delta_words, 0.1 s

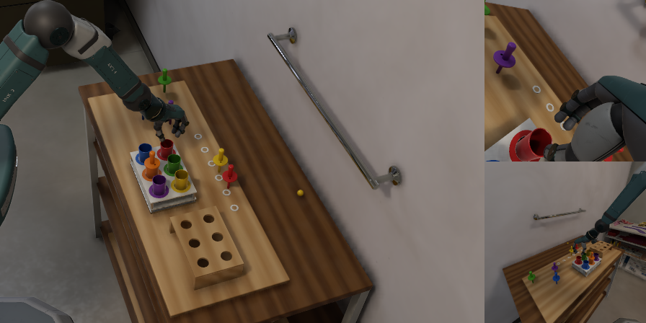R -66 1357 1377, 0 100 0, 79 0 61, 30, tips 15 24 124, 24 69 125, 7 69 125. Base. Camera 2302, 8 72 69, 99 -10 0

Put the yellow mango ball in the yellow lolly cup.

R right 29 up 22 near 12 cw 3 open 1t500499500i500500500m500500500
